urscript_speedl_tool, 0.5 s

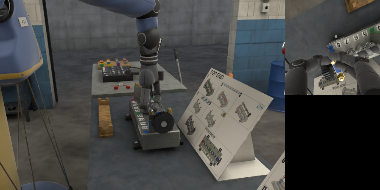R 20 350 861, 1 100 0, 30 -1 96, 0, tips 0 -14 158, 15 -1 155, -15 18 161. Base. Camera 513, -1 31 95, 100 2 0

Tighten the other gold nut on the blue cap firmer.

speedl(in_tool([-0.001, 0.005, -0.001, 0.00, 0.00, 0.42]), a=5)
rq_move(255)
set_thumb([0.000, 0.003, -0.001])
set_index([0.000, 0.000, 0.000])
set_middle([0.000, -0.002, -0.002])
set_base([0.000, 0.000, 0.000])
